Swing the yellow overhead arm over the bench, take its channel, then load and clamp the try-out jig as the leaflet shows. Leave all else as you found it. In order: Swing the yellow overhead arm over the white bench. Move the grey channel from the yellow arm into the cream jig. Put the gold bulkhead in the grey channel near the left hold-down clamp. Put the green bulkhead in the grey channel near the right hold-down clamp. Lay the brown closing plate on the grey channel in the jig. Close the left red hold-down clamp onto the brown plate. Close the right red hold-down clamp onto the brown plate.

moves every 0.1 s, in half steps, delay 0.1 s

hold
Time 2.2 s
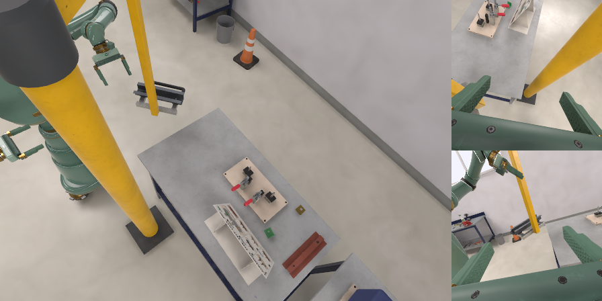C561 R322771400574507566566508425110e225804391 L403745467543572446425495434110e375727566

L481498485
L452498462
L450500459
L471500477
hold
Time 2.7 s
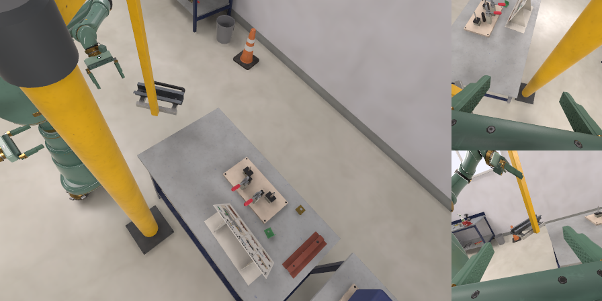C561 R322771399574507566566508425110e225804391 L395745461543573447425495433110e372715562

R502498504
hold
hold
hold
L496498497
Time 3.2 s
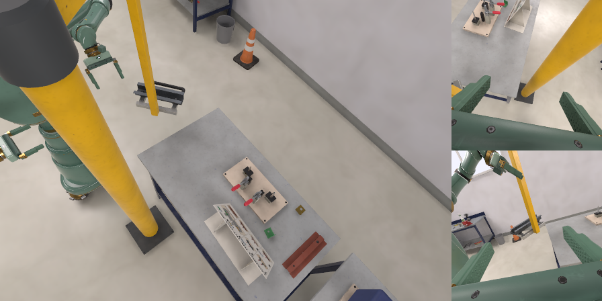C561 R322771400574507566566508425110e225804391 L395745461543573446425495434110e372715562

hold
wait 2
L498498501
hold
R498506501 L498504501
R500514500e490506490 L500514500e496506500
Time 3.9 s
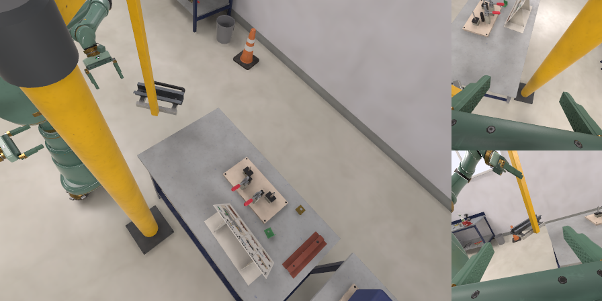C561 R322771400574507566566508425110e225804391 L395745461543572446425495434110e372715562

R500522500e486512483 L500524500e493514499
R500530500e489522483 L500530500e493522499
R500538500e489530488 L500538500e494530501
R500546500e488536491 L500546500e496536500
R498554501e486538492 L500554500e500542500
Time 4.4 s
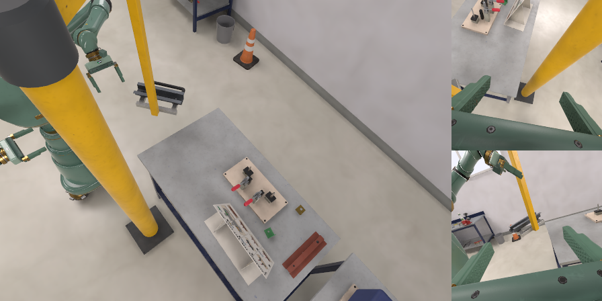C561 R322781400574507566566508425110e222811387 L395755461543573446425495434110e371721562

R498550501e489538492 L500550500e500542500
R499544498e493538492 L500544500e500540500
R500540500e496538493 L498540501e499538498
R500538500e496538493 L498538501e499538498
R500540500e496538493 L500540500e499540498
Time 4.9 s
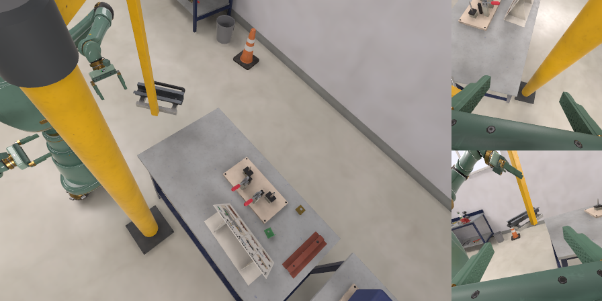C561 R322793400574507566566508425110e220821385 L395767461543573446425495434110e371732563

R500540500501500502500e495538491 L500538500e499540498
R500542500e496540493 L500540500e502542499
R498540501e496540493 L500540500e502542499
R498538501e496540493 L500540500e501540497
R500540500e496540493 L500542500e501542497
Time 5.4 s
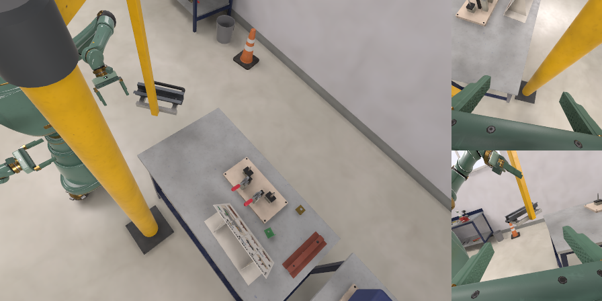C561 R322803400574508566566508425110e219831383 L395777461543572446425495434110e371743562

R500542500e496540493 L500540500e502542499
R500540500e496540493 L500540500e502542499
R500536500e498538492 L498538501e502540499
R500540500e496538493 L498540501501500502500e502542499
R498540501e495538491 L500538500e502542499
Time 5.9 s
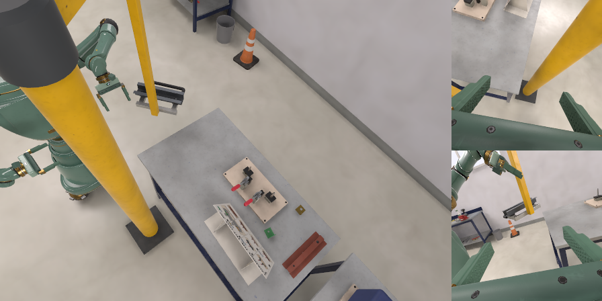C561 R322814399574508566566508425110e218842381 L395788461543573446425495434110e371755562

R498540501e495540491 L500540500e502542499
R500540500e498540492 L500542500e502544499
R500540500e498540492 L500540500e502544499
R500538500e497540490 L498538501e500542500
R498538501e497540490 L498538501e500542500
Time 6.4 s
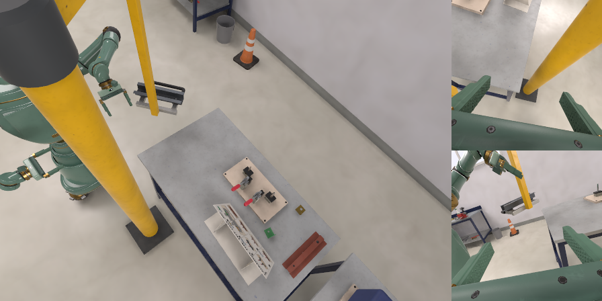C561 R322826399574508566566508425110e217852379 L395800460542573446425495434110e372767562

R498540501e497540490 L498540501e500544500
R498542501e495540491 L500542500e500546500
R500540500e497540490 L500538500e500544500
R500534500e498538488 L499534503e497542499
R499528503e499536485 L497528504e494538501
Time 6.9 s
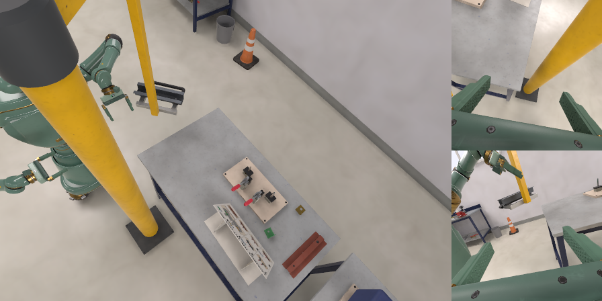C561 R322836399574508566566508425110e217863376 L395810460542573446425495434110e372779562

R498520501e498526488 L498520501499500498500e494528501
R498510501e495512491 L498512501e496514500
Re495500496
L499500503
hold
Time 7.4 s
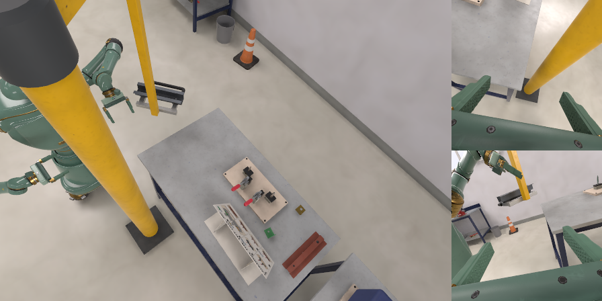C561 R322839400574508566566508425110e216866374 L395813461543572446425495434110e370782562

hold
hold
R492484489494508510460 L475470491
R487466475486516521460 L449440482
R481456469484518525465 L435426476
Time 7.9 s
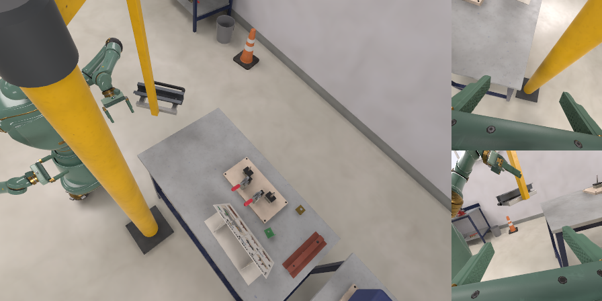C561 R321837398576513563563509423080e214860370 L392809460543572446425495434110e367776561

R480456468484518525500 L435428476
R483456468484518525500 L437428477
R484458467484520525500 L443434479
R484460470484518525500 L462458484e477472483
R484462470484518525500 L485484494e498492492
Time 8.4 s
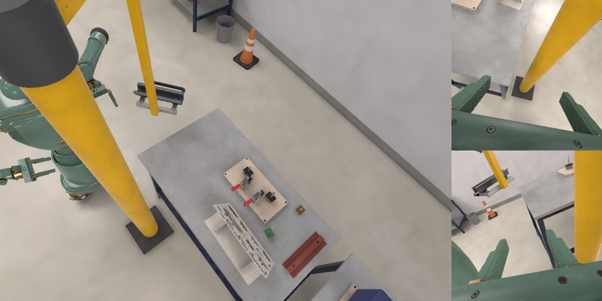C561 R316824388580542544544509411060e212841360 L375791454543572446425495434110e355760555

R486464471485518527500 Le504502500
R484460470483520527500
R480458468482520526500
R479458466484518525500
R480458468484518525500
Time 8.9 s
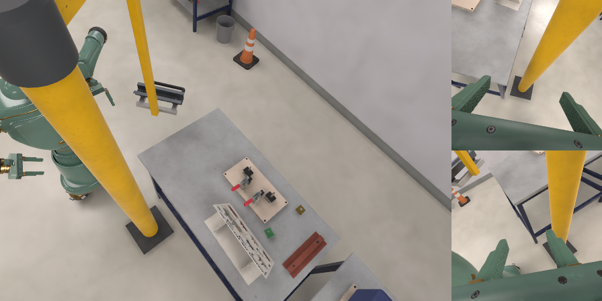C561 R312815381574563524527505404060e215822355 L375790454543572446425495434110e356760555

R482458471484518525500
R489472483490512515500
R494490494
hold
hold
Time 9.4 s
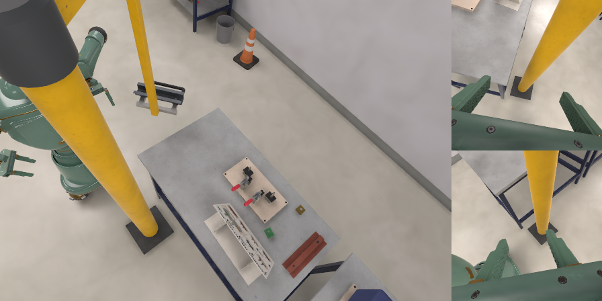C561 R309808376566574511517500401060e218813354 L375790454543572446425495434110e356760555

hold
hold
R499500503 L501500502
R499498503 L502500504
hold
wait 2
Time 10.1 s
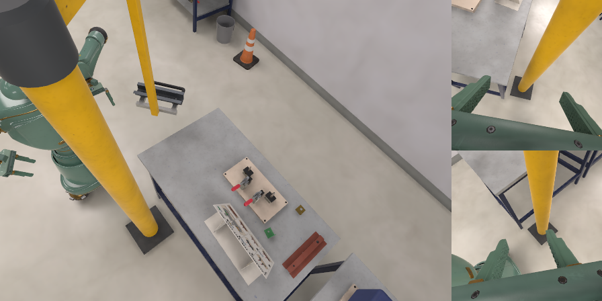C561 R309808376566574511517500401060e218813354 L375790454543572446425495434110e356761555

R500500500
B499502499
B497504498
B495507496
B493510495
B491514493
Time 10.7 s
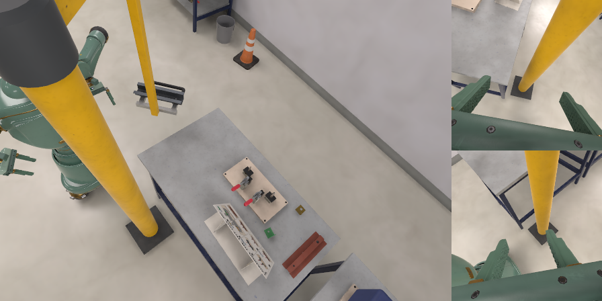C561 R309808380567574511516500401060e218813358 L376790457542572445424495435110e358761558

B489517492
B487519490
B485522489
B483525487
B481528486
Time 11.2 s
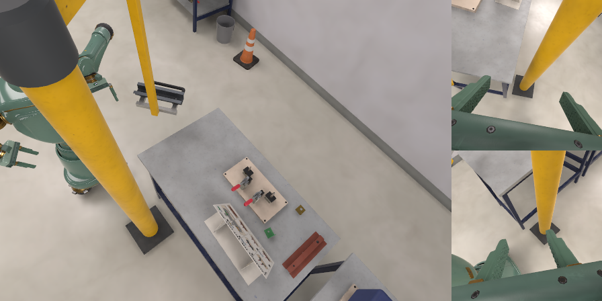C561 R308808390567574508512500401060e217813373 L378790464540572444422495438110e364761567

B480530485
B478533483
B477535482
B476537481
B475538481
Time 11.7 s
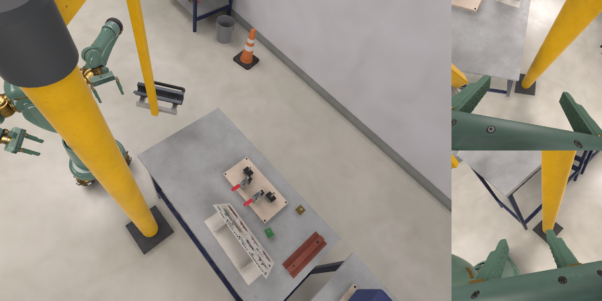C561 R309808408567574504506500400060e216813396 L384790478536572442418495443110e376761580

B473541480
B472542479
B472543478
B471544477
B470545477
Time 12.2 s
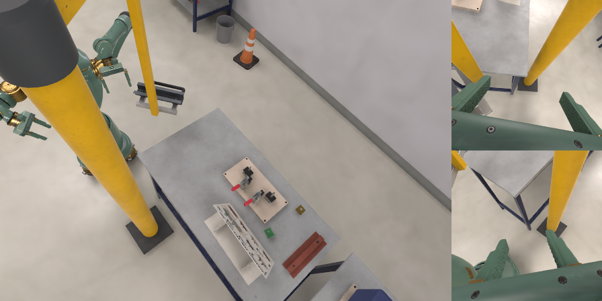C561 R311808430567574499498500400060e218813426 L391790494532572439414495449110e391761597

B470546477
B470546477
B470546477
B469546477
B469546477
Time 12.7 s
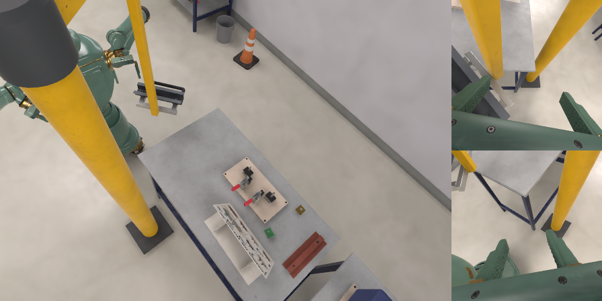C561 R315808454567574493490500401060e222813458 L400791510526573436410495457110e409761613

B470546477
B471545477
B471544478
B472542479
B473541479
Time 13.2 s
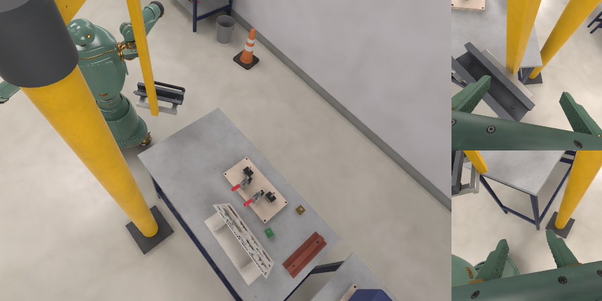C561 R321808477566574487481500402060e229813488 L411790526521572434407495465110e429761628

B474540480
B475538481
B476536482
B477534483
B479532484
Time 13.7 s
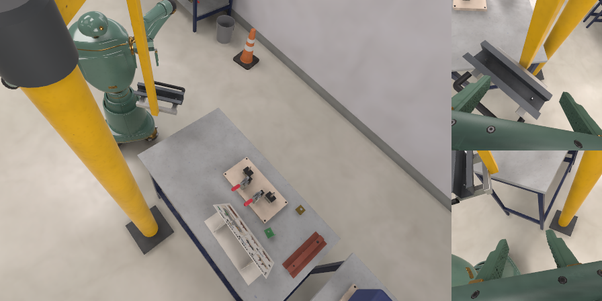C561 R328808496565574483474500403060e236813514 L421790539516572433404495471110e446761639

B481529485
B482527486
B484524488
B485522489
B487519490
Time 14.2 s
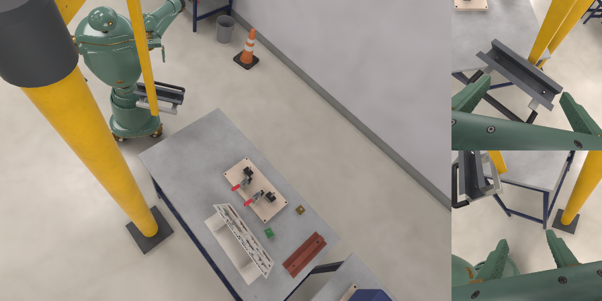C561 R333808508564574480470500405060e243813531 L428790547513572432403495476110e458761645

B490515492
B492512494
B493510495
B495507497
hold
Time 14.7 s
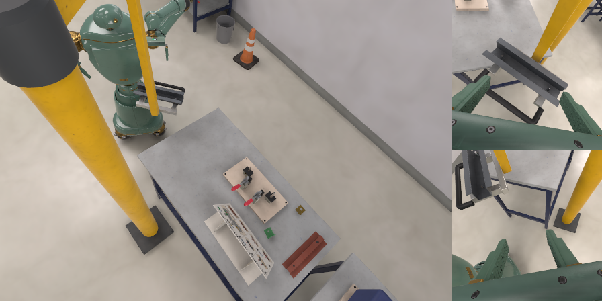C561 R336808515564574478468500405060e246813539 L432790551511572432403495478110e464761648

hold
hold
hold
hold
hold
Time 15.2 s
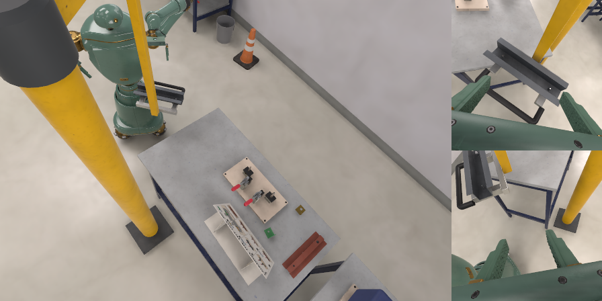C561 R336808514564574478468500405060e246813539 L432790551511572432403495478110e464761648

B500501499
B499504498
B499507498
B499509497
B498511495
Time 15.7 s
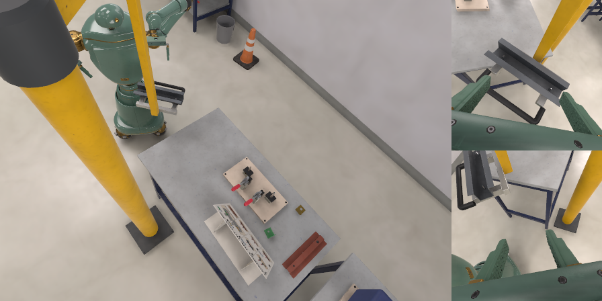C561 R338808515564574478467500406060e248813540 L434790551511572432402495479110e466761649

B498514494
B498517494
B497519493
B496521491
B496524490
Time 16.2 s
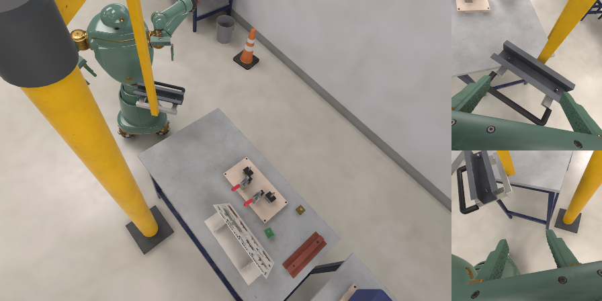C561 R344808519563574476465500406060e254813546 L441791552509572432402495481110e475761649

B496526490
B496528489
B496531488
B495534487
B495536486
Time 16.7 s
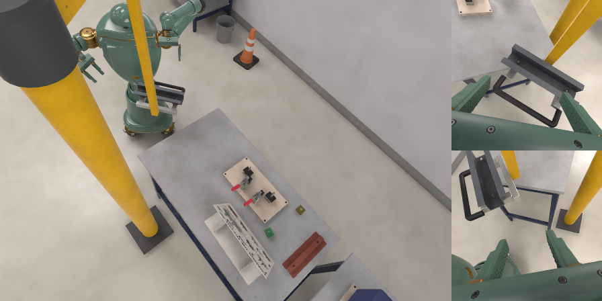C561 R354808524562574473461500408060e266813555 L452790553506572431401495485110e491761648

B495537485
B494539484
B494541483
B494543483
B494545482
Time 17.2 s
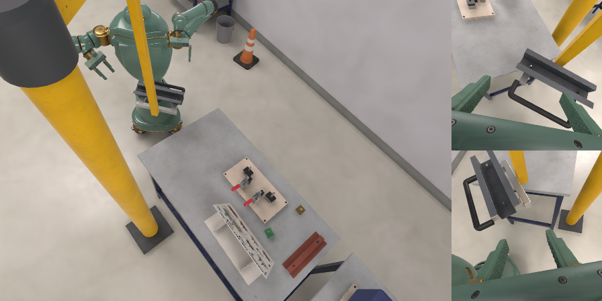C561 R368808531560574470455500411060e282813567 L467790554502572431401495491110e512761646

B493547481
B493548481
B493550481
B493551480
B493553479
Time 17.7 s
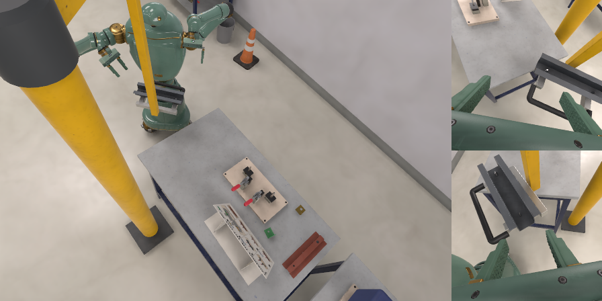C561 R385808538558574466449500414060e302813580 L487790553497572431400495499110e538761643

B493554479
B492554478
B492556477
B492557477
B492558478
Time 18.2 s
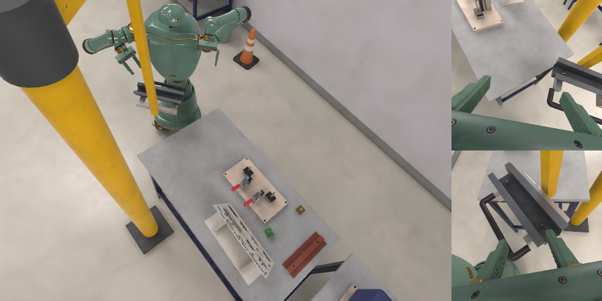C561 R406808544555574461442500419060e327813593 L508790551492572432400495507110e566761636

B492559477
B492559477
B492559476
B492559476
B492560476
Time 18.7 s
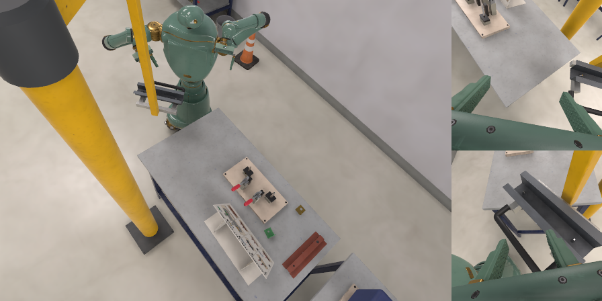C561 R428808549551574456435500424060e354813605 L531790547486572433401495515110e597761627

B492560477
B492561476
B492560476
B491560476
B491559477
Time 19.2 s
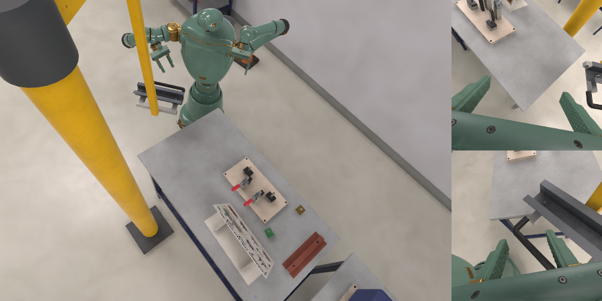C561 R452808552547574452429500430060e382813614 L554791541480572434403495524110e626761614

B492559477
B492559477
B492557477
B492557477
B493557477
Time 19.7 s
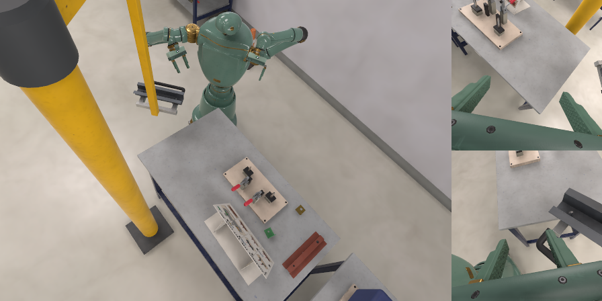C561 R475808553543574448423500436060e411813621 L575790533474572436406495532110e654761600

B493556478
B492554479
B492553479
B493552480
B493551480
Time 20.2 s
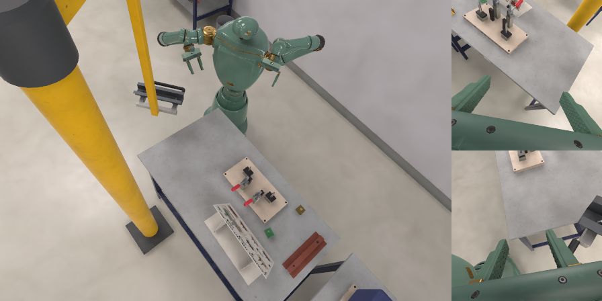C561 R496808552539574445418500443060e438813624 L594790525469572438408495540110e678761585

B493548481
B493547481
B494546482
B494544482
B494542483
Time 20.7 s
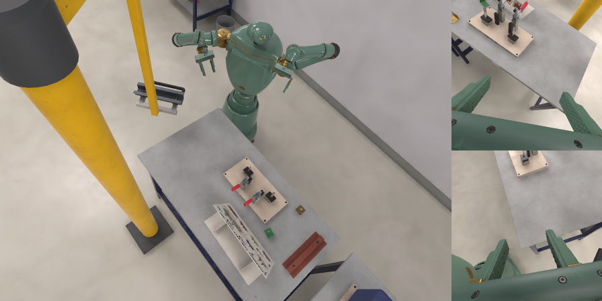C561 R516808549534574442414500449060e461813626 L612791514464572441412495547110e698761570

B494540484
B494539485
B495537486
B495534486
B495532487
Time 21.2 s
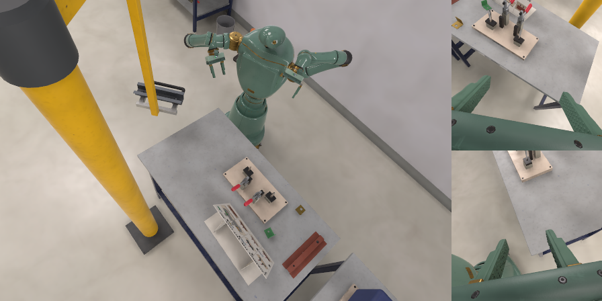C561 R529808546531574440412500453060e480813626 L623791507462572443414495551110e713761557

B496530488
B496528489
B496525490
B497522491
B497520492
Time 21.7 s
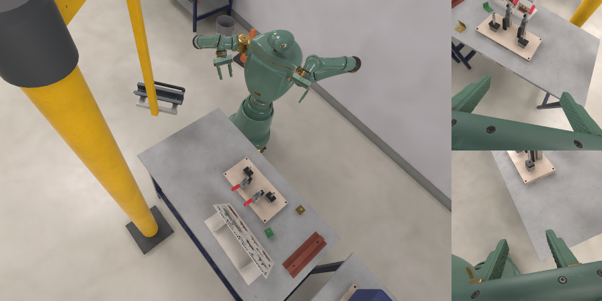C561 R539808544529574439410500457060e493813626 L632790501459572444416495554110e724761547

B497518493
B498515494
B498513495
B498510496
B499507497
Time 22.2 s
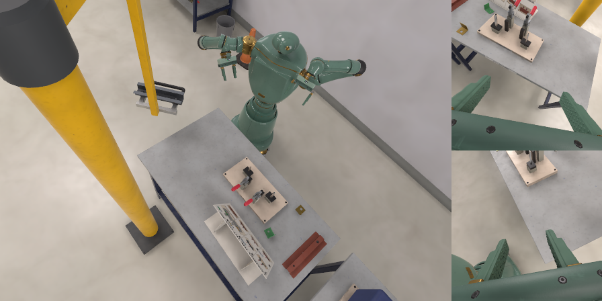C561 R544808543528574439409500459060e500813625 L636791498458572445417495556110e729761542

B500505498
hold
hold
hold
hold
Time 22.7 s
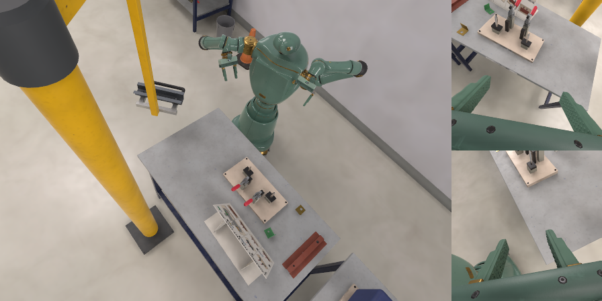C561 R545808543527574438409500459060e501813625 L637790497458572445418495556110e730761541

hold
hold
R498500501
R490500499497496504500
R477502495496492509500
R460506490497488515500e499492514
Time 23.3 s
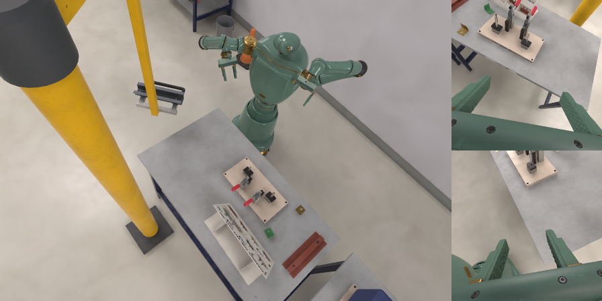C561 R541808542527574438411495456060e501813626 L637790497458572445418495556110e730761541

R443510488495486521500e498486526
R428512489491482525500e499488535
R412516493490478528500e500490537
R396518498490478533500e501490538
R383522503489476538500e501492540
